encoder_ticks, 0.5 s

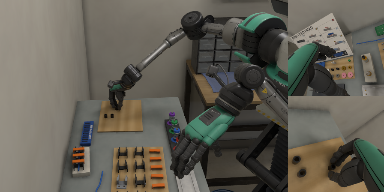R joints 97 78 -124 83 -129 59 -77, 441 -615 25, 0 0 -100, 23 -97 0, 17, tips 15 30 125, 23 63 126, 6 63 125, -10 41 66, -22 39 59. L joints 66 34 -32 101 42 -103 34, 565 191 321, 0 0 -100, -100 0 0, 96, tips 15 12 123, 21 -106 124, 4 -106 125, -13 -107 122, -28 -104 102. Torso joints 283. Base. Camera 958 721 827, -39 -79 -47, -90 44 0
3148,2936,640,2989,584,2722,1174,17,15,30,125,23,63,126,6,63,125,-10,41,66,-22,39,59,2803,2433,1682,3198,2526,876,2433,96,15,12,123,21,-106,124,4,-106,125,-13,-107,122,-28,-104,102,283,0,0,2048

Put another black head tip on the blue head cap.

3143,2932,639,2984,584,2718,1178,9,15,36,125,23,57,126,6,59,125,-10,41,65,-22,39,59,2803,2433,1682,3198,2526,876,2433,96,15,12,123,21,-106,124,4,-106,125,-13,-107,122,-28,-104,102,283,0,0,2048
